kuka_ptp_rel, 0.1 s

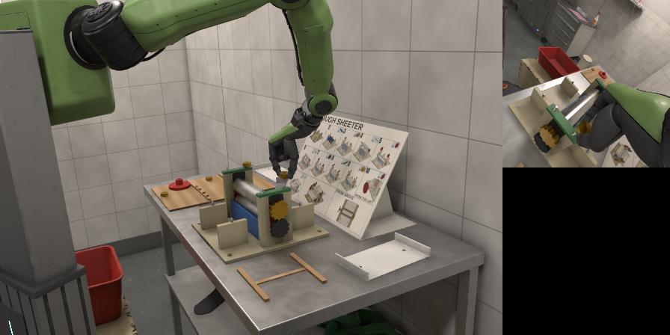R joints -53 121 102 34 53, 398 -327 196, 3 2 -100, 17 98 2, 10, tips 15 30 124, 15 65 126, 7 45 63, -10 43 56. Torso joints 861. Base. Camera -514 -911 533, 77 58 -28, 58 -81 -6

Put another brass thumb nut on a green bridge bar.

GRIP(0.0)
SET_thumb({thumb_x 0.3, thumb_y -1.5, thumb_z 0.6})
SET_index({index_x -1.0, index_y 2.6, index_z 1.2})
